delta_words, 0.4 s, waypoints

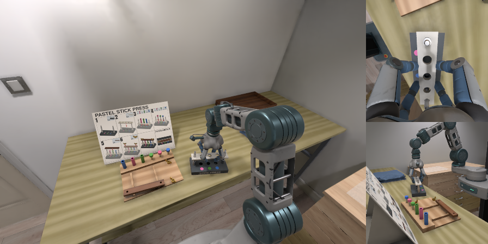R 142 630 524, 1 100 0, 65 -1 76, 56, tips 0 -37 156, 38 0 157, 0 38 157, -37 0 157. Base. Camera 725, 0 61 79, 100 0 0

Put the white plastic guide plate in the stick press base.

R down 10 tipaway 0 close 15t500513496i478500491m500477491r522500491 B500500500
